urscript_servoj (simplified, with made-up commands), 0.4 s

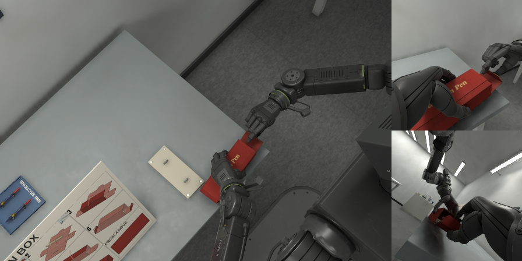R joints 16 37 -52 86 144 -54 -113, 365 -25 56, -3 81 -58, 5 58 81, 16, tips 12 19 104, 12 59 106, 5 37 62, -8 33 55, -18 33 49. L joints 4 48 -54 127 1 -43 82, 354 65 50, 3 -54 -84, -100 6 -7, 59, tips 12 -5 104, 18 -77 105, 3 -76 105, -10 -74 102, -23 -73 91. Torso joints 784. Base. Camera 162 405 1467, 23 -23 -95, -74 -68 -1
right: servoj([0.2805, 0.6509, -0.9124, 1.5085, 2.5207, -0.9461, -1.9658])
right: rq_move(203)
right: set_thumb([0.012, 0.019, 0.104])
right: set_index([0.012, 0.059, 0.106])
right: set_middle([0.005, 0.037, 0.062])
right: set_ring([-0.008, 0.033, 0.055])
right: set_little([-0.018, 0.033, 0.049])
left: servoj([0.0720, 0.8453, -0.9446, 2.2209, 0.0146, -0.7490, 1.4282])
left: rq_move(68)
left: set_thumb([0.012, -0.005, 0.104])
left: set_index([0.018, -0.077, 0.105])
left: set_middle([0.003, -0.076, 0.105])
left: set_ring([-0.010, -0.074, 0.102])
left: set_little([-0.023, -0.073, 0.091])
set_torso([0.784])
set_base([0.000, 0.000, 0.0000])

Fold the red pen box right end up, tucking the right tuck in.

right: servoj([0.2154, 0.5754, -0.8064, 1.4715, 2.5179, -1.0437, -1.9914])
right: rq_move(210)
right: set_thumb([0.013, 0.021, 0.104])
left: servoj([0.0728, 0.8445, -0.9453, 2.2204, 0.0149, -0.7505, 1.4276])
left: rq_move(115)
left: set_thumb([0.013, -0.018, 0.104])
left: set_index([0.017, -0.070, 0.105])
left: set_middle([0.003, -0.073, 0.105])
left: set_ring([-0.010, -0.071, 0.102])
left: set_little([-0.023, -0.074, 0.092])
set_base([0.000, 0.000, -0.0001])
